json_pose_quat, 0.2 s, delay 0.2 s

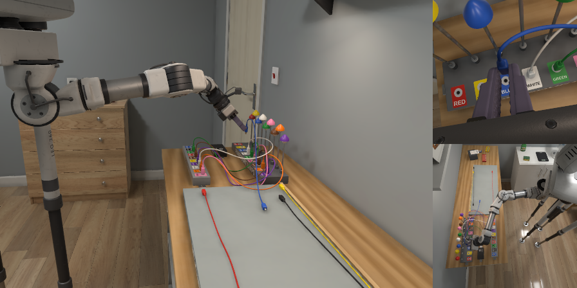R 701 600 135, 64 21 -74, 32 -95 0, 11. Base. Camera 837 -734 442, -18 95 -28, 98 19 3
{"arm": {"position": [0.701, 0.600, 0.135], "rotation": [0.057, -0.920, -0.152, -0.358], "gripper": 0.011}, "base": [0.000, 0.000, 0.000]}

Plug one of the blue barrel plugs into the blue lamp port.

{"arm": {"position": [0.701, 0.612, 0.077], "rotation": [0.073, -0.907, -0.173, -0.377], "gripper": 0.000}}
